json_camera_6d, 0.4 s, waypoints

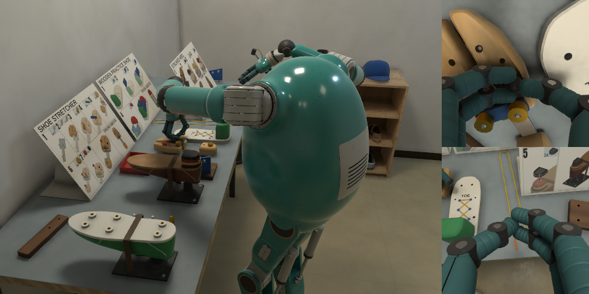R 96 -293 1817, -75 49 45, 21 -47 86, 0, tips 0 -5 145, 12 3 146, -12 4 146. L -187 -36 1745, -3 89 45, 72 -30 62, 1, tips 0 11 127, 12 -7 129, -12 -6 129. Base. Camera 834, 0 -88 -48
{"right": {"position": [0.096, -0.293, 1.817], "rotation": [-0.631, -0.736, -0.246, 0.213, -0.469, 0.857], "gripper": 0.000, "thumb": [0.000, -0.005, 0.145], "index": [0.012, 0.003, 0.146], "middle": [-0.012, 0.004, 0.146]}, "left": {"position": [-0.187, -0.036, 1.745], "rotation": [-0.691, -0.344, 0.636, 0.722, -0.297, 0.625], "gripper": 0.001, "thumb": [0.000, 0.011, 0.127], "index": [0.012, -0.007, 0.129], "middle": [-0.012, -0.006, 0.129]}, "base": [0.000, 0.000, 0.000]}

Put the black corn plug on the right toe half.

{"right": {"position": [0.096, -0.293, 1.818], "rotation": [-0.631, -0.736, -0.245, 0.213, -0.468, 0.857], "gripper": 0.000, "thumb": [0.000, -0.004, 0.144], "index": [0.012, 0.001, 0.145], "middle": [-0.012, 0.003, 0.146]}, "left": {"position": [-0.188, -0.030, 1.748], "rotation": [-0.691, -0.339, 0.639, 0.723, -0.291, 0.627], "gripper": 0.000, "thumb": [0.000, 0.000, 0.123], "index": [0.012, 0.006, 0.120], "middle": [-0.012, 0.005, 0.123]}, "base": [0.000, 0.000, 0.000]}
